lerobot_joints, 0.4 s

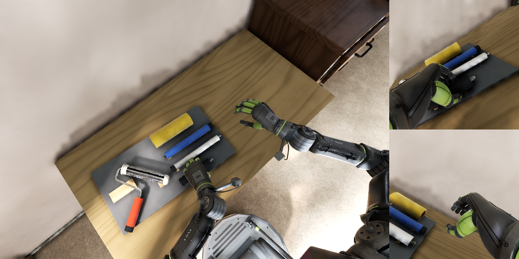R joints 10 65 -16 122 9 -28 65, 534 -286 967, 69 24 -69, 70 4 71, 38, tips 15 20 124, 21 74 125, 4 74 125, -12 75 122, -27 76 109. L joints 49 14 -66 104 12 -76 68, 504 -66 837, 18 -24 -95, -97 14 -22, 28, tips 16 -26 124, 21 -69 125, 4 -68 125, -13 -67 122, -28 -67 109. Torso joints 363. Base. Camera 387 64 1668, 29 -25 -92, -66 -76 0
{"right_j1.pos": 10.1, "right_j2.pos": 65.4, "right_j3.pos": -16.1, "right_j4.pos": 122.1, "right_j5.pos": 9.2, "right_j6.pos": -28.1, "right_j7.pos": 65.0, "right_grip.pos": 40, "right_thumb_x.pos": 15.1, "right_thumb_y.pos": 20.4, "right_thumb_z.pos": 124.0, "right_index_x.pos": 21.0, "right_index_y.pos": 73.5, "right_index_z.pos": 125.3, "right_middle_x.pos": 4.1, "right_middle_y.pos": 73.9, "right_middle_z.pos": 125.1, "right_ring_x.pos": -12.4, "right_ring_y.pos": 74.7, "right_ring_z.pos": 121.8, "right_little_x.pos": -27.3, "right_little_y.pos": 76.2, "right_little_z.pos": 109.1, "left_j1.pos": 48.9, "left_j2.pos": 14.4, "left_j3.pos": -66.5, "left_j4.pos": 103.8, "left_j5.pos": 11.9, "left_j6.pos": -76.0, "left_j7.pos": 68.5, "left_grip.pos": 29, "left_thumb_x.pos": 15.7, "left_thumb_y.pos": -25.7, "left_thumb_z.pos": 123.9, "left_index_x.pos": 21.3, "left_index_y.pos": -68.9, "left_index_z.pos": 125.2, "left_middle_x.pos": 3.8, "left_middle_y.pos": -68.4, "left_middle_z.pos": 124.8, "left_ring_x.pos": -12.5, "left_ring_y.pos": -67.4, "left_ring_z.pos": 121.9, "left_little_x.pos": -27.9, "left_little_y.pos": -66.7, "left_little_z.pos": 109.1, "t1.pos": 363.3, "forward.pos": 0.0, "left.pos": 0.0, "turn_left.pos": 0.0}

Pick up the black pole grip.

{"right_j1.pos": 10.0, "right_j2.pos": 65.4, "right_j3.pos": -16.1, "right_j4.pos": 122.1, "right_j5.pos": 9.2, "right_j6.pos": -28.1, "right_j7.pos": 65.0, "right_grip.pos": 40, "right_thumb_x.pos": 15.2, "right_thumb_y.pos": 20.1, "right_thumb_z.pos": 124.0, "right_index_x.pos": 21.0, "right_index_y.pos": 73.6, "right_index_z.pos": 125.9, "right_middle_x.pos": 4.1, "right_middle_y.pos": 73.4, "right_middle_z.pos": 125.2, "right_ring_x.pos": -12.5, "right_ring_y.pos": 74.6, "right_ring_z.pos": 121.8, "right_little_x.pos": -27.2, "right_little_y.pos": 76.1, "right_little_z.pos": 109.1, "left_j1.pos": 49.4, "left_j2.pos": 14.3, "left_j3.pos": -66.1, "left_j4.pos": 104.3, "left_j5.pos": 12.3, "left_j6.pos": -76.8, "left_j7.pos": 68.3, "left_grip.pos": 13, "left_thumb_x.pos": 19.5, "left_thumb_y.pos": -61.5, "left_thumb_z.pos": 109.2, "left_index_x.pos": 20.4, "left_index_y.pos": -46.4, "left_index_z.pos": 118.2, "left_middle_x.pos": 4.9, "left_middle_y.pos": -56.5, "left_middle_z.pos": 121.0, "left_ring_x.pos": -11.8, "left_ring_y.pos": -61.9, "left_ring_z.pos": 120.3, "left_little_x.pos": -27.9, "left_little_y.pos": -64.7, "left_little_z.pos": 109.0, "t1.pos": 363.3, "forward.pos": -0.1, "left.pos": 0.1, "turn_left.pos": 0.0}
